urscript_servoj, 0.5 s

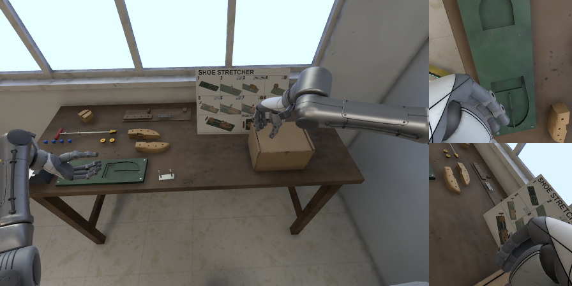R joints 51 67 -62 120 55 -57 39, 611 -239 243, -7 -4 -100, 86 50 -9, 36, tips 14 25 134, 24 76 135, 6 77 135, -11 77 131. L joints 23 26 16 78 62 -100 112, 645 369 129, 35 -92 -19, 15 -15 98, 28, tips 15 -29 134, 25 -72 135, 7 -73 135, -12 -73 131. Torso joints 858. Base. Head -7 49. Camera 134 -10 754, 65 -8 -75, -12 -99 0
servoj([0.8836, 1.1770, -1.0884, 2.0991, 0.9568, -0.9862, 0.6894]) # right
rq_move(167) # right
set_thumb([0.014, 0.025, 0.134]) # right
set_index([0.024, 0.076, 0.135]) # right
set_middle([0.006, 0.077, 0.135]) # right
set_ring([-0.011, 0.077, 0.131]) # right
servoj([0.4028, 0.4550, 0.2745, 1.3699, 1.0819, -1.7508, 1.9516]) # left
rq_move(186) # left
set_thumb([0.015, -0.029, 0.134]) # left
set_index([0.025, -0.072, 0.135]) # left
set_middle([0.007, -0.073, 0.135]) # left
set_ring([-0.012, -0.073, 0.131]) # left
set_torso([0.858])
set_base([0.000, 0.000, 0.0000])
set_head([-0.1181, 0.8502])

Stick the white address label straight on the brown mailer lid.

servoj([0.8829, 1.1779, -1.0884, 2.0982, 0.9574, -0.9845, 0.6881]) # right
servoj([0.4028, 0.4543, 0.2740, 1.3713, 1.0813, -1.7509, 1.9527]) # left
set_thumb([0.015, -0.028, 0.134]) # left
set_ring([-0.012, -0.072, 0.131]) # left
set_base([-0.030, 0.146, 0.0357])
